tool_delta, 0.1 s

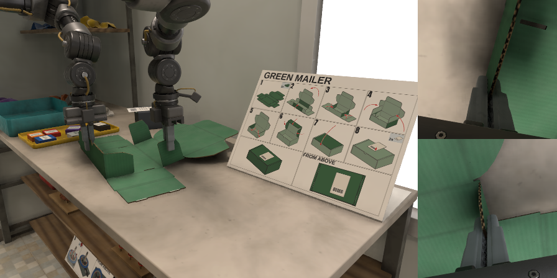R -113 291 886, 3 100 1, 52 0 -85, 3. L -356 305 929, 5 100 -7, 84 0 54, 3. Base. Camera 354, 0 29 96, 100 0 0

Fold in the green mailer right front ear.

R489500495500520500501 L500500501500500499497 B500500500
